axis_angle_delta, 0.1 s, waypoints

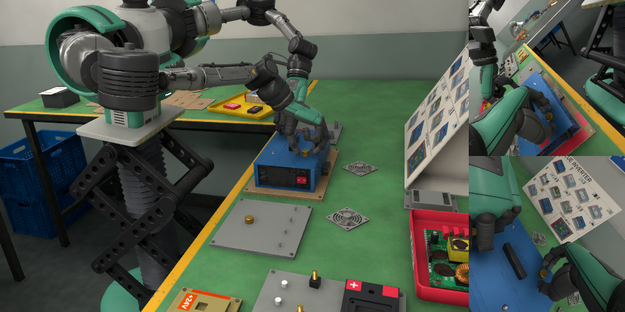R 486 -42 91, 0 -2 -100, 89 46 -1, 27, tips 15 25 124, 24 67 125, 7 68 125, -10 40 62, -22 39 56. L 403 99 89, 1 2 -100, 12 99 2, 27, tips 16 -26 124, 24 -68 125, 6 -68 125, -10 -40 63, -22 -40 56. Base. Camera 681 -938 492, -36 84 -41, 93 36 -8

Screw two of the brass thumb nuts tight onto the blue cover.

right position: 0.1 0.1 0.1; rotation: 0.01 0.01 1.00 30.0; gripper: 2.7; thumb: 0.0 0.1 0.1; index: 0.0 0.0 0.0; middle: 0.0 -0.1 0.0; ring: 0.0 0.0 0.2; little: 0.1 0.0 0.2
left position: -0.1 0.0 0.0; rotation: -0.02 -0.02 1.00 29.8; gripper: 2.8; thumb: 0.0 0.0 0.0; index: 0.0 -0.1 0.0; middle: -0.1 0.0 0.0; ring: 0.0 0.0 0.2; little: 0.0 0.0 0.2
base: 0.0 0.0 0.0
